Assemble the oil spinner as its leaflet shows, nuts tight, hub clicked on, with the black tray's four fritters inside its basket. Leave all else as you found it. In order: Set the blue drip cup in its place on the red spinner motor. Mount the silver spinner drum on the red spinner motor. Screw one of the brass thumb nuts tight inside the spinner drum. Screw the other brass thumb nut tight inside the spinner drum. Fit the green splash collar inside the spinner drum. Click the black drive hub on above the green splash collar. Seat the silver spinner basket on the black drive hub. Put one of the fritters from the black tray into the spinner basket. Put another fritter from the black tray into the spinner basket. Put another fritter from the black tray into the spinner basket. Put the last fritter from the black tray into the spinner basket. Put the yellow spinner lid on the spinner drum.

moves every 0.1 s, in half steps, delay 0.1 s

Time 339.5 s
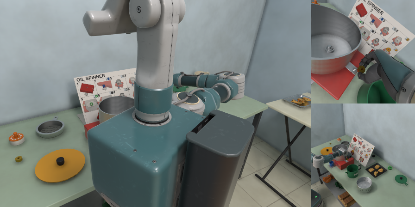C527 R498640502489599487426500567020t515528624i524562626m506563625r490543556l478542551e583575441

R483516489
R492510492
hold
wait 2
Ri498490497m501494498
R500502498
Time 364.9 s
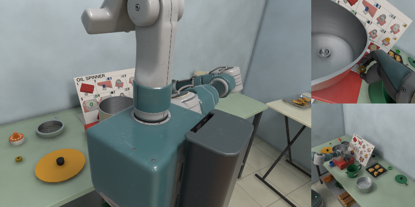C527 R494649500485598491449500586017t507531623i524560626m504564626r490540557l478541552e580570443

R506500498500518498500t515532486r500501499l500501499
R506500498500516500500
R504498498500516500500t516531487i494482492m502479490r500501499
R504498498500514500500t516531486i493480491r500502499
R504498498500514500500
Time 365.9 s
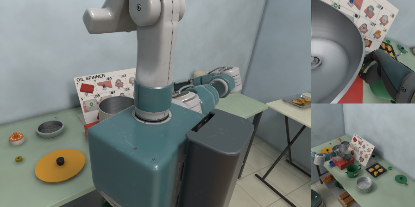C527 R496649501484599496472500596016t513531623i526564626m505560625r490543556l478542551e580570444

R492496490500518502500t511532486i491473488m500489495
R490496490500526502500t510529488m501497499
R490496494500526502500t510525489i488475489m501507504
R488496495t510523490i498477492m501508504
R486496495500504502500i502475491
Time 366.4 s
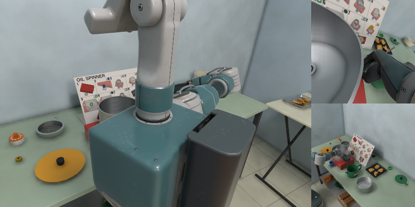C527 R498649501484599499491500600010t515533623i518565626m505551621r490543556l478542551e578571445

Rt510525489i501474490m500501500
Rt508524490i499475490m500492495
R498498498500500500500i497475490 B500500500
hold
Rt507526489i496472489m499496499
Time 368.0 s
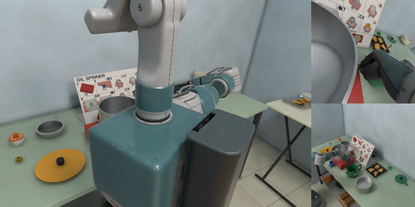C527 R500650502485599500494500600000t518549618i522554624m505544619r490543556l478542551e579571444

Rt500510493
Rm500497499
Rt500507495i497488496m500499500r499500501l500500501
Rt498491502i500502500m501512504r500498503l501499503
Rt498472505i501519502m500527506r500499505l501497507
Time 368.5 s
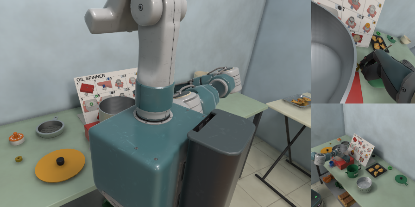C527 R501649502486599500495499600000t517550617i524554626m505542619r490543556l478542551e579571444

Rt497464506i501524502m500529506r500498505l500498504
Rt498471505i501523501m501521503r500499504l500499502
Ri499513499m501513501r500500502l500500502
R502500500i499504498r500500502
Ri499500499r500500502
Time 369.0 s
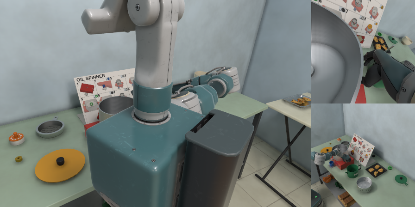C527 R498649501485599499493500600047t514515623i525580627m506574625r490541562l478539557e578571445

Ri500498500r500500502l501500502
Rt500501501i500498500r500500502
R498498496500492500500
R494498496500478502500t501501501r500499501
R492498496500466502500r500499501
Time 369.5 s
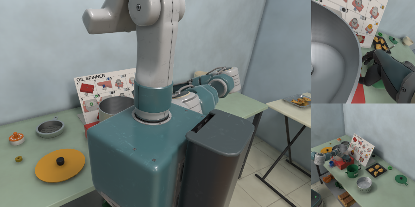C527 R499649501485599498490500599047t514516624i524578626m506577625r490541565l479539559e579571444

R492498496500462500500
R494498496500462500500
R496498496500464500500
R498498496500464502500
R498496498500462502500
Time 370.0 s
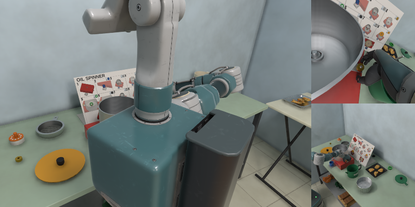C527 R497649501486599493459500591046t515516624i524578626m506577625r490540566l479539559e580570443

R496496498500462500500
R496498496500462500500
R496500496500462500500
R496498498500462500500
R494496496500462502500
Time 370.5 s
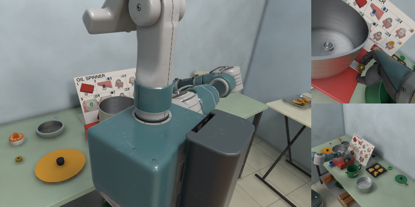C527 R496649501489599489431500573046t515516624i524578626m506577625r490540566l479539559e580570443

R496496496500462502500
R498498496500470500500
R498498496500482500500
hold
hold
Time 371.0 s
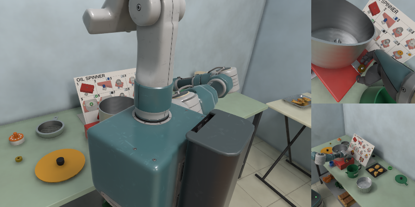C527 R495649501491599486416500554046t515516624i524578626m506577625r490540566l479539559e578571445

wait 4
R502496498
hold
hold
hold
Rt500505500i500494500m500495500
Rt500511500i500488500m500489500
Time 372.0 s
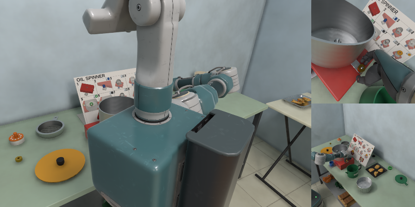C527 R496649501491599486416500554046t515516624i524578626m506577625r490540566l479539559e578571445

Rt500512500i500486500m500488500
Rt500511500i500486500m500487500
Rt500511500i499497500m500499500
Rt500505498i498494498m500497498r500500499
R502500494t502518493i497489495m500491495r500500498l500500498
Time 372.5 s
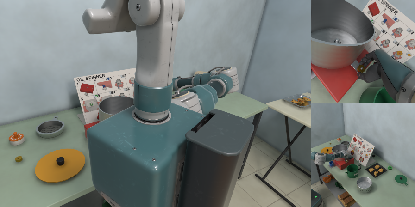C527 R495648501491599486416500554022t515528625i525565627m506565627r490540566l479539559e578571445

Rt503529486i497480492m499483492r500500497
R500498496500506500500t504532486i497479492m499482492r500500497l501500497
R502498496500516500500t504533485i497478492m500481492r500500497
R502498496500526500500m500483493r500500497l501501498
R502498494500530500500r500500497l500500498
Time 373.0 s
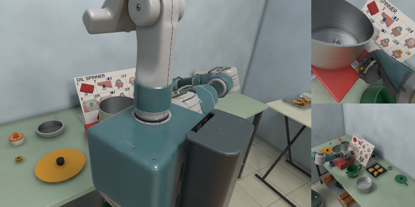C527 R495649501490599486418500558019t514531623i524565626m505564624r490540562l479539556e578571445

R502498494500530500500r500500497l500500498
R502498496500530500500t508532486l500500498
R502498496500532500500t509532486m501482492r500501497l500501498
R502498496500532500500
R502498496500530498500
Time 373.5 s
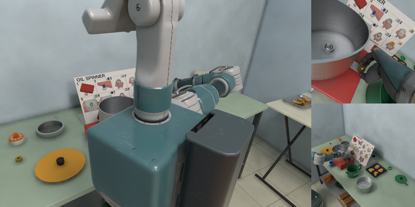C527 R495649501487598489436500577018t511531623i525563626m504564625r490540559l479540553e580569443

R504498496500530498500t511532485r499501499l500501498
R504498496500532500500
R504498498500532500500
R504498498500528500500t514532486m499480491r500502499
R504498498500520498500
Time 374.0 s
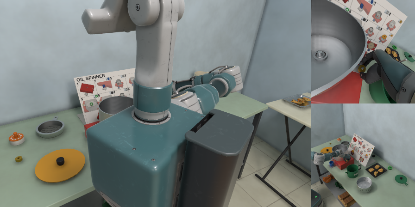C527 R495649500484598493457500591017t508532622i525562625m506566626r490541557l478541551e580569443

R504498498500516498500t517532485m499480490
R506498498500514498500
R504498498500512500500
R504498498500512500500t518531485i495479491m502483492
R504496498500510500500
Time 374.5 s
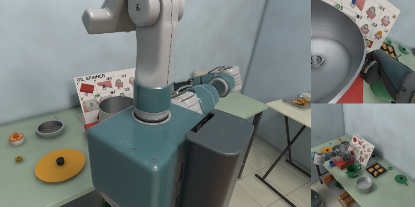C527 R495649500484599495469500595015t508533622i526563626m503563624r490543556l478541551e580570444

hold
Rt518531486i492478491
R500496498
hold
R500498496500500500500t516532485i497475490m499487494
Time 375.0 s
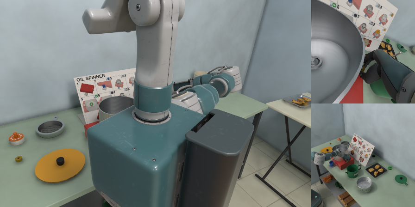C527 R496649501484599495473500596016t513532623i523565626m506561624r490543556l478541551e580570444

hold
hold
Rt513533484i496474489m500491495
hold
R498498496i494473489m501493497
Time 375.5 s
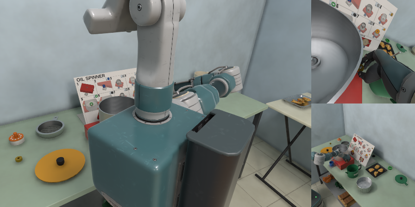C527 R497649501484599495473500596014t516532623i526565626m505557623r490543556l478541551e580570444

R496498496i492472488m501498500
Rm501501501
Ri499473488m500502501
Rt507529486i504478491m500497497
R484496497500498502500
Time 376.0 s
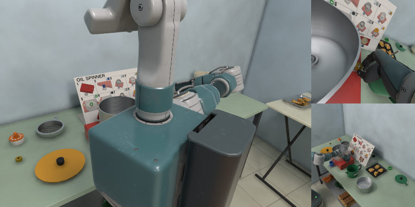C527 R499649501485599496474500597008t522534623i518563625m505551620r490543556l478541551e580569443

Rt500529487i497478491m500496498
hold
Rt500518493i498486495
Rt504499500i500498500m500501500
Rt506489503i500503501m500501500
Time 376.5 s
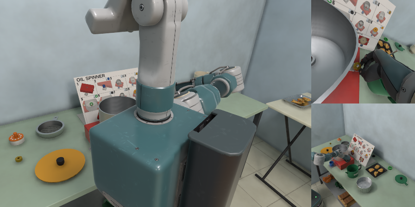C527 R500649502485599496475500597000t516543620i523561625m506549619r490543556l478541551e580569443

R479494487t507490503i501504501m500502500
Rt507491502i500504500m500503500
Rt508494501i500503499m500504500
Rt505493500i500506499m500513503r500499502l500499501
Rt500486500i500512499m501524506r500499504l500499503
